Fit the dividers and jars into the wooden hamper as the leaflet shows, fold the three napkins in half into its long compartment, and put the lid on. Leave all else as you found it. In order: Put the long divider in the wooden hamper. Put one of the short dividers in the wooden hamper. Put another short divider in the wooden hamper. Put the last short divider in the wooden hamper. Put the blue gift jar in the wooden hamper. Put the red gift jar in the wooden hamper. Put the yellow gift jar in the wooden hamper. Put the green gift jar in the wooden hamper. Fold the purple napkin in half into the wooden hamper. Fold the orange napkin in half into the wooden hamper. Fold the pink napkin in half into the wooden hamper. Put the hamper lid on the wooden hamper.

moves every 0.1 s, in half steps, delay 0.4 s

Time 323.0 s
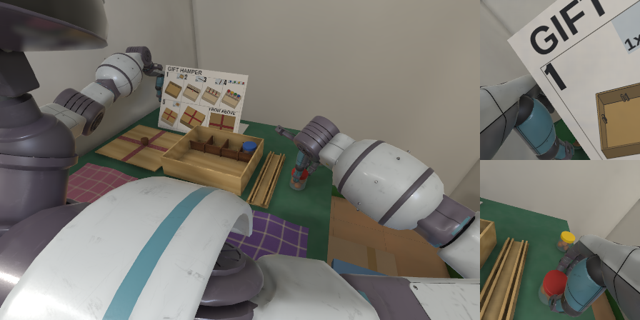C537 R558627402486598513567499574045t521524653i530592655m506586654e610588277 L404622553498600501471501404075t521490653i530394655m506394654e379584417

R465428524500506500500
R444452539499510498500
R427478550497512499500
R420494554499514498500
R418502553500514500500e459516619
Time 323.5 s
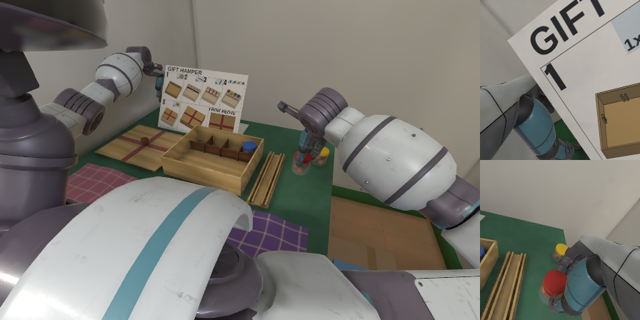C537 R557609402486598514567499574045t521524653i530592655m506586654e611584282 L404622553498600502471501404075t521490653i530394655m506394654e379584417

R418502553500512500500e463484610
R420502554500512500500e468450603
R419502552499514498500e469428600
R422500553500514500500e463422597
R422498553500512500500e456416594
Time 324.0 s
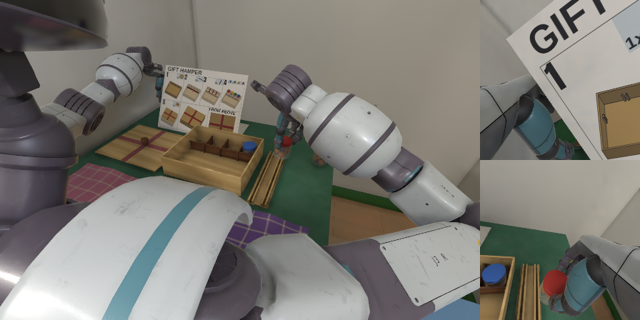C537 R540603413488598515574499567045t522524653i530592655m506586654e603589309 L404623553498600501471501404075t521490653i530394655m506394654e379584417

R422500553500512500500e450412590
R421500551502512499500e442408588
R421500551502514499500e435404585
R421500551500514500500e430408579 Le498496501
R422498553501512502500e422414574
